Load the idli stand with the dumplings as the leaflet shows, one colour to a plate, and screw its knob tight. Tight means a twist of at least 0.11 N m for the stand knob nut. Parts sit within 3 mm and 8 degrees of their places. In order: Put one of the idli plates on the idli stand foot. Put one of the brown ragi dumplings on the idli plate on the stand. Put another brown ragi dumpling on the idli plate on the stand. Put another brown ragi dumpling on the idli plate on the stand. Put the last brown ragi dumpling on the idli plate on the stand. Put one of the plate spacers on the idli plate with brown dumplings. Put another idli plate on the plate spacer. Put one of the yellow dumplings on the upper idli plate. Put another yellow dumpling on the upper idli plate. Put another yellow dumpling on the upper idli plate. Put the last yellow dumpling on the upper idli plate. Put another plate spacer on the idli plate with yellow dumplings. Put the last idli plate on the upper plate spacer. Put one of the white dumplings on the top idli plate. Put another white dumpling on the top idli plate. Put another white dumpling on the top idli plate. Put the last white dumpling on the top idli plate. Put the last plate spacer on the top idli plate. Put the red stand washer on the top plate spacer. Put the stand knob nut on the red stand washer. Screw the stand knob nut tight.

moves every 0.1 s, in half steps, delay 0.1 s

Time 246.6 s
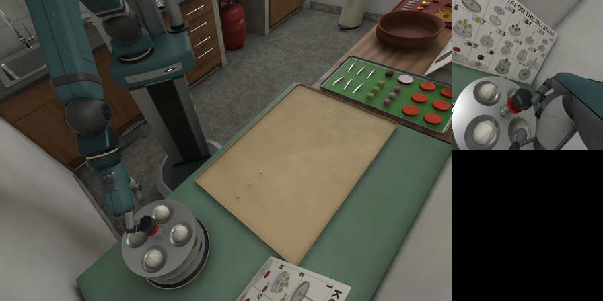C552 R433621304500600499520499402029t516517607i516579606m506543574e410512398

R530508514502494501500i500498502
R536508498502494501500
R528508481i500499502
R515508469
R497508466
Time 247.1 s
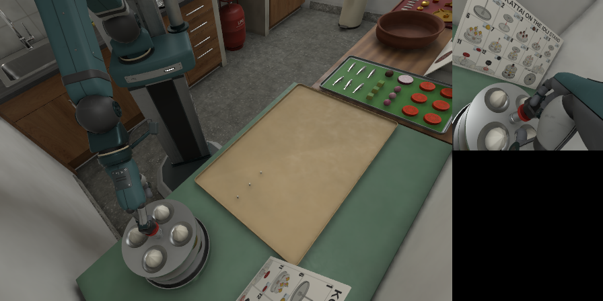C552 R439621302500600499523499403027t516517607i517573606m506543574e413513396

R482506470502504501500i499504502
R468508487503506500500i498506503
R462508505503508500500i498506503
R469508522i498505503
R483510534i499504502
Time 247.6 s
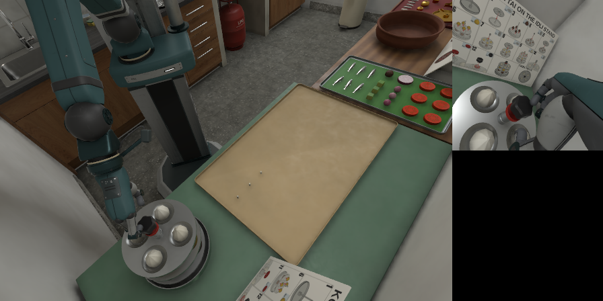C552 R434620300500600499519499402029t516517607i516578607m506543574e410513396

R499510536502498501500
R515510530503494502500
R528510515504494501500i500498502
R536510498504494501500i500497501
R528510481i500496501
